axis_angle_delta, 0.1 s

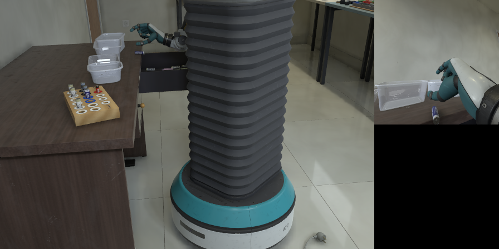R 42 -546 815, 85 -46 -24, -8 -57 82, 37, tips 15 11 125, 14 82 125, 6 43 74, -10 40 66, -21 39 60. Base. Camera 1106 797 1141, -65 -63 -42, -68 73 -3

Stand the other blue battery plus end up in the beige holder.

position: -0.8 0.7 -1.2; rotation: 0.64 -0.57 -0.52 25.1; gripper: 3.7; thumb: 0.0 0.0 0.0; index: 0.0 0.0 0.0; middle: 0.0 0.0 0.0; ring: 0.0 0.0 0.0; little: 0.0 0.0 0.0
base: 0.0 0.0 0.0
